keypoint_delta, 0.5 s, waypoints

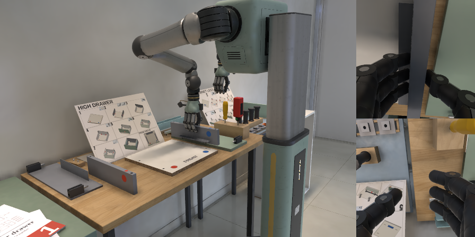R 259 281 1795, 0 100 0, -66 0 -75, 36, tips 0 -27 145, 23 26 146, 0 26 146, -23 26 146. L 67 419 1471, 0 100 0, 65 0 76, 12, tips 0 17 144, 23 -12 146, 0 -12 146, -23 -12 146. Base. Camera 521, -1 24 97, 100 4 0

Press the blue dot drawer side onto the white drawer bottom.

R499500499504499503498499497t500500500i500500500m500500500r500500500 L502503504492501493506501510t500473486i500515493m500515493r500515493 B500500500
